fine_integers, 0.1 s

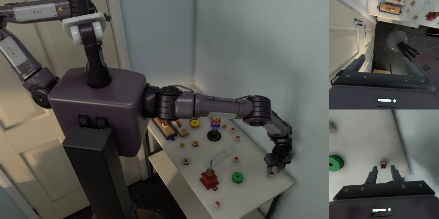R 244 -686 50, 0 0 -100, 37 -93 0, 38. L 323 139 584, 0 0 -100, -70 -71 0, 110. Base. Camera -614 -384 1227, 70 18 -69, 20 -98 -5
24381,-68581,4955,-30811,-5911,16,3799,32288,13897,58438,29052,-11953,-65,11000,0,0,0

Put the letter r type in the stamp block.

24311,-68564,4765,-30843,-5772,15,3799,32245,13865,58456,29048,-11953,-42,11000,2,5,0
